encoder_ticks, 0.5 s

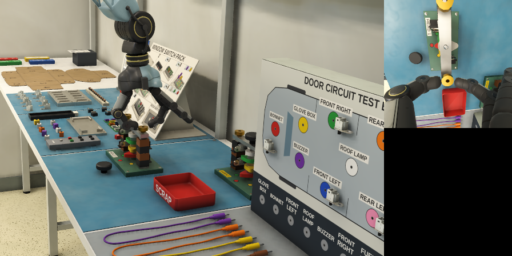R joints -4 21 -1 117 -2 37 17, 646 24 131, 10 -3 -100, 97 -21 10, 26, tips 0 -26 158, 30 123 158, 0 24 161, -30 124 157. Torso joints 449. Base. Camera -37 -1268 564, 52 80 -28, 84 -54 4
2001,2286,2035,3376,2021,2469,2244,26,0,-26,158,30,123,158,0,24,161,-30,124,157,449,0,0,2048

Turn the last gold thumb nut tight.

2160,2295,2194,3370,2018,2479,1705,26,0,-26,158,30,125,157,0,23,160,-30,125,156,449,0,0,2048
